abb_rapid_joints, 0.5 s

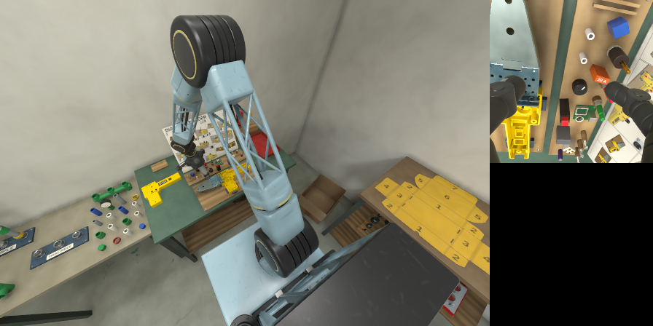R joints -4 34 10 119 -36 27 35, 644 86 97, 12 -15 -98, 98 18 9, 85, tips 0 -61 176, 30 125 157, 0 47 178, -30 121 161. Torso joints 539. Base. Camera 6 165 875, 55 -32 -77, -51 -86 0
MoveAbsJ [-4.2,34.4,10.4,118.6,-36.0,27.0,35.1], vmax, fine, tool0;
g_MoveTo 85.3;
Set_thumb [0.0,-61.4,176.3];
Set_index [30.3,125.0,156.8];
Set_middle [0.0,47.2,178.0];
Set_ring [-30.3,120.5,160.7];
Set_torso [538.8];
Set_base [0.0,0.0,0.0];

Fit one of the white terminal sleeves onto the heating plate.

MoveAbsJ [2.0,34.9,15.8,119.9,-49.3,21.0,12.3], vmax, fine, tool0;
g_MoveTo 48.3;
Set_thumb [0.0,-44.0,176.3];
Set_index [30.3,124.7,157.5];
Set_middle [0.0,24.8,178.1];
Set_ring [-30.3,125.2,156.4];
